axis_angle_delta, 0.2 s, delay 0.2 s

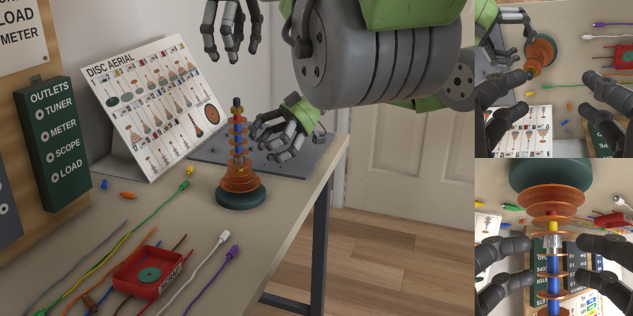R 574 -108 111, 31 80 -52, -93 36 0, 37, tips 18 -27 131, 18 27 131, -18 27 130, -18 -27 131. L 550 -34 336, 1 -1 -100, -33 94 -1, 52, tips 19 34 147, 18 -34 146, -18 -34 146, -18 34 146. Base. Camera -74 488 520, 69 -57 -44, -65 -76 -4

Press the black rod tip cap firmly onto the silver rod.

right position: -1.5 -4.4 3.1; rotation: -0.47 0.10 0.87 0.1; thumb: 0.0 0.0 0.0; index: 0.0 0.0 0.0; middle: 0.0 0.0 0.0; ring: 0.0 -0.1 0.0
left position: -0.3 0.2 0.3; rotation: 0.39 0.92 -0.01 0.7; gripper: 5.2; thumb: 0.0 0.0 -0.1; index: 0.0 0.0 0.0; middle: 0.0 0.0 0.0; ring: 0.0 0.0 0.0
base: 0.0 0.0 0.0
